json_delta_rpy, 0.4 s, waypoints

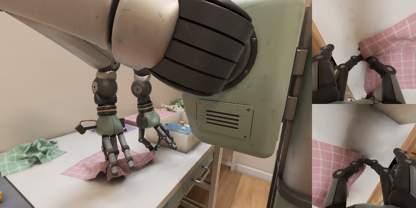R 330 -70 55, -21 -11 -97, -87 -42 24, 0, tips 0 -10 145, 23 77 145, 0 7 147, -23 84 143. L 359 119 63, -23 9 -97, 91 -33 -24, 0, tips 0 11 144, 23 -78 145, 0 -6 147, -23 -88 141. Base. Camera -17 461 352, 54 -82 -19, -83 -55 5

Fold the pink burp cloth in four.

{"right": {"thumb": {"thumb_x": 0.0, "thumb_y": 16.3, "thumb_z": -7.6}, "index": {"index_x": 0.0, "index_y": 0.5, "index_z": -0.1}, "middle": {"middle_x": 0.0, "middle_y": -25.0, "middle_z": -13.9}, "ring": {"ring_x": 0.0, "ring_y": 5.4, "ring_z": -3.9}}, "left": {"position": {"x": 0.2, "y": 1.0, "z": -4.7}, "rotation": {"roll": -0.4, "pitch": -0.3, "yaw": 0.0}, "grip": 0.07, "thumb": {"thumb_x": 0.0, "thumb_y": 9.0, "thumb_z": 0.0}, "index": {"index_x": 0.0, "index_y": -18.3, "index_z": -10.2}, "middle": {"middle_x": 0.0, "middle_y": -10.0, "middle_z": -1.0}, "ring": {"ring_x": 0.0, "ring_y": -11.0, "ring_z": -9.0}}, "base": {"forward": 0.1, "left": 0.1, "turn_left": 0.0}}
